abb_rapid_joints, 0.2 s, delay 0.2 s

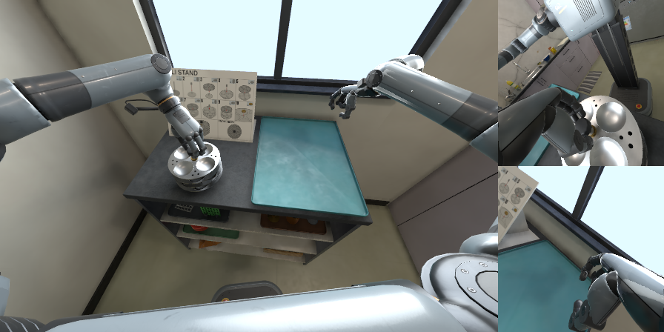R joints 57 81 -52 86 90 -53 18, 675 -405 178, -1 17 -99, 100 6 0, 22, tips 17 20 107, 26 73 109, 6 43 74, -13 40 67. L joints 87 60 -80 86 136 -85 -91, 542 148 152, 1 1 -100, 66 75 1, 36, tips 17 -20 123, 26 -73 124, 6 -72 125, -13 -41 60. Torso joints 655. Base. Head -5 50. Camera 127 -7 546, 64 -6 -77, -9 -100 0
T_ROB_R: MoveAbsJ [56.6,81.2,-52.1,86.4,90.3,-52.8,18.5], vmax, fine, tool0;
T_ROB_R: g_MoveTo 22.0;
T_ROB_R: Set_thumb [17.2,19.5,107.4];
T_ROB_R: Set_index [26.3,72.7,109.4];
T_ROB_R: Set_middle [5.6,43.4,74.5];
T_ROB_R: Set_ring [-13.1,40.2,66.7];
T_ROB_L: MoveAbsJ [87.0,60.4,-80.1,86.2,136.5,-85.4,-90.9], vmax, fine, tool0;
T_ROB_L: g_MoveTo 35.6;
T_ROB_L: Set_thumb [17.3,-20.5,123.4];
T_ROB_L: Set_index [25.9,-72.7,124.2];
T_ROB_L: Set_middle [5.6,-72.4,124.6];
T_ROB_L: Set_ring [-13.3,-41.0,59.8];
Set_torso [655.4];
Set_base [0.0,0.0,0.0];
Set_head [-5.2,50.0];

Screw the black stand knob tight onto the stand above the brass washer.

T_ROB_R: MoveAbsJ [56.6,81.2,-52.0,86.4,90.4,-52.9,18.4], vmax, fine, tool0;
T_ROB_R: g_MoveTo 22.1;
T_ROB_R: Set_thumb [17.3,19.8,107.5];
T_ROB_R: Set_index [26.0,72.8,109.3];
T_ROB_R: Set_middle [5.6,43.7,74.1];
T_ROB_R: Set_ring [-13.2,40.0,66.6];
T_ROB_L: MoveAbsJ [91.5,76.4,-88.7,107.4,130.3,-52.1,-49.6], vmax, fine, tool0;
T_ROB_L: g_MoveTo 37.2;
T_ROB_L: Set_thumb [17.4,-19.6,123.5];
T_ROB_L: Set_index [25.5,-73.5,124.2];
T_ROB_L: Set_middle [5.6,-73.2,124.6];
T_ROB_L: Set_ring [-13.2,-40.4,66.9];
Set_torso [654.1];
